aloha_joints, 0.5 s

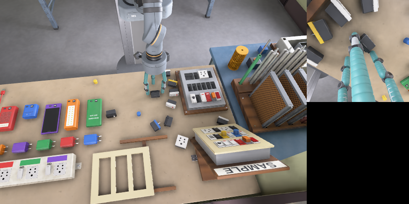R joints -16 17 31 115 -8 33 -101, 583 36 21, 11 0 -99, 99 2 11, 66. Torso joints 639. Base. Camera 1081 -36 773, -49 7 -87, 13 99 1
[-0.273, 0.294, 0.534, 2.002, -0.134, 0.569, -1.765, 0.51, 0.639, 0.000, 0.000, 0.000]

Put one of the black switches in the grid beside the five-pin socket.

[-0.272, 0.292, 0.541, 1.998, -0.134, 0.568, -1.766, 0.34, 0.639, 0.000, 0.000, 0.000]
